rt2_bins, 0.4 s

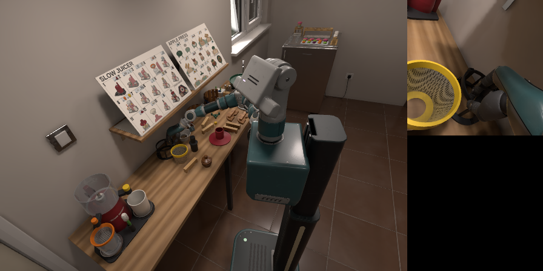R 599 -347 835, 23 11 -97, 84 48 25, 0, tips 17 40 123, 20 54 126, 4 50 124, -12 51 121, -28 49 109. Base. Camera 82 503 1661, 26 -73 -63, -96 -25 -12

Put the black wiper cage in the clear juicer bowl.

0 128 128 143 144 99 127 255 127 128 129 128 128 128 128 128 128 127 129 129 128 128 128 128 128 128
